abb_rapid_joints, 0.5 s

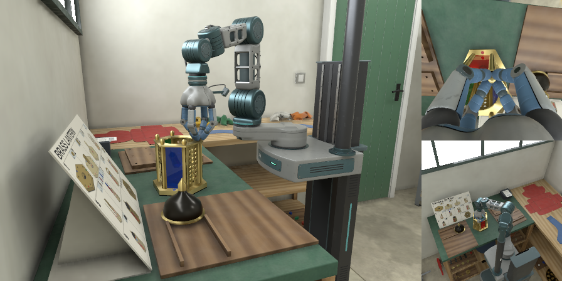R joints 21 -55 -6 119 0 67 -18, 453 96 182, 0 0 -100, 63 78 0, 9, tips 0 -14 156, 14 0 156, 0 14 157, -14 0 156. Torso joints 585. Base. Camera 693 1013 394, -28 -93 -24, -96 30 -1
MoveAbsJ [21.5,-54.9,-5.9,118.8,0.2,67.4,-17.7], vmax, fine, tool0;
g_MoveTo 9.0;
Set_thumb [0.0,-13.8,156.5];
Set_index [14.2,0.0,155.7];
Set_middle [0.0,14.2,156.6];
Set_ring [-13.5,0.0,156.0];
Set_torso [585.2];
Set_base [0.0,0.0,0.0];

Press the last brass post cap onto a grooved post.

MoveAbsJ [21.4,-54.8,-5.8,119.0,0.2,66.6,-17.8], vmax, fine, tool0;
g_MoveTo 0.0;
Set_thumb [0.0,0.2,148.4];
Set_index [-5.8,0.0,144.4];
Set_middle [0.0,-7.6,142.8];
Set_ring [6.3,0.0,143.7];
